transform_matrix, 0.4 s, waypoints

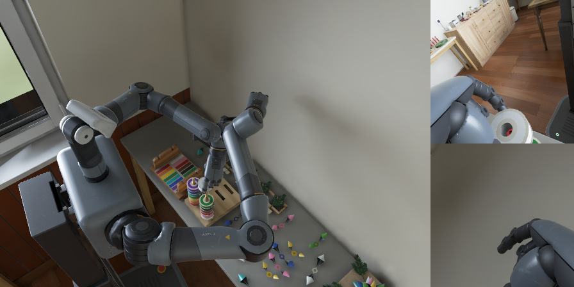R 630 77 517, 33 30 -90, 65 62 44, 48, tips 17 2 124, 27 90 125, 6 44 75, -13 40 66. L 399 24 275, -15 9 -98, 50 87 0, 35, tips 17 -11 124, 27 -80 125, 6 -45 63, -14 -43 56. Camera 68 -662 1479, 29 55 -78, 88 -48 -1
right matrix: -0.688 0.646 0.330 0.630 0.725 0.622 0.295 0.077 -0.015 0.443 -0.896 0.517; gripper: 0.048; thumb: 0.017 0.002 0.124; index: 0.027 0.090 0.125; middle: 0.006 0.044 0.075; ring: -0.013 0.040 0.066
left matrix: -0.852 0.501 -0.152 0.399 0.492 0.866 0.092 0.024 0.178 0.004 -0.984 0.275; gripper: 0.035; thumb: 0.017 -0.011 0.124; index: 0.027 -0.080 0.125; middle: 0.006 -0.045 0.063; ring: -0.014 -0.043 0.056

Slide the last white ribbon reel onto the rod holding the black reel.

right matrix: -0.688 0.646 0.330 0.630 0.726 0.621 0.295 0.078 -0.014 0.443 -0.896 0.517; index: 0.028 0.091 0.125; ring: -0.013 0.040 0.067
left matrix: -0.858 0.493 -0.145 0.399 0.485 0.870 0.088 0.018 0.169 0.005 -0.986 0.247; gripper: 0.019; thumb: 0.020 -0.032 0.121; index: 0.025 -0.060 0.121; ring: -0.013 -0.043 0.056
